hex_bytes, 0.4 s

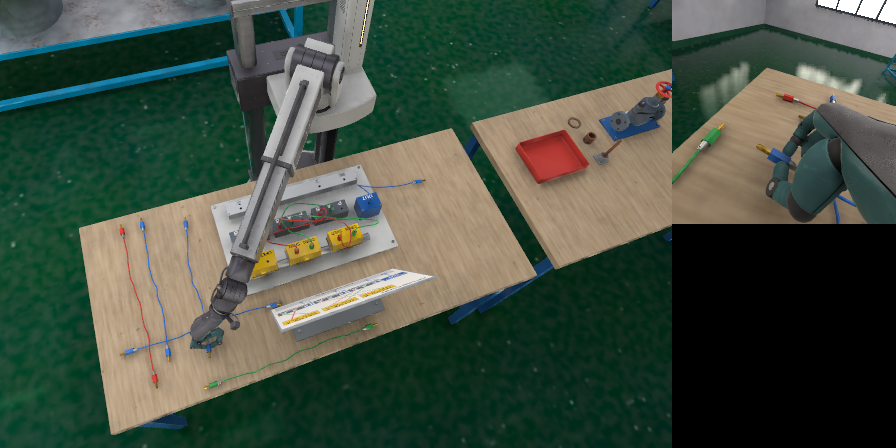R -268 1445 251, 11 90 -43, -95 -3 -32, 0, tips 19 35 104, 19 58 103, 7 32 74, -8 28 68, -17 31 59. Base. Camera 2276, 8 90 43, 100 -9 0

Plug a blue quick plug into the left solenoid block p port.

8728157057BF83F81BFE780080080080080080080080E7E68028017F28028067F2800800800
